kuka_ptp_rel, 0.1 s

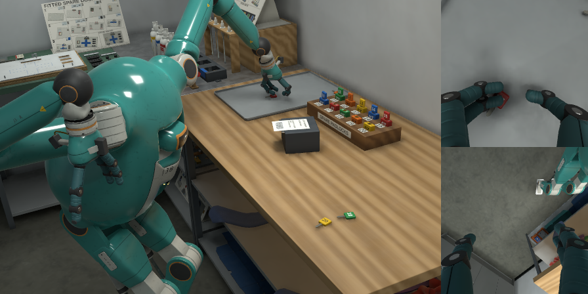R joints 127 145 -68 128 122 -116 -72, 202 -464 254, 0 0 -100, 0 100 0, 126, tips 0 -75 146, 12 74 147, -12 74 147. L joints 43 132 -80 103 -69 18 -36, 275 722 18, 19 34 -92, 90 -43 3, 32, tips 0 25 130, 12 -24 131, -12 -24 131. Torso joints 386. Base. Camera 807 -1254 818, -34 83 -45, 94 34 -8

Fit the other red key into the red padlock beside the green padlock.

L: PTP_REL {A1 -2.28, A2 1.45, A3 0.65, A4 2.57, A5 -2.13, A6 -2.05, A7 3.07}
L: GRIP(32.7)
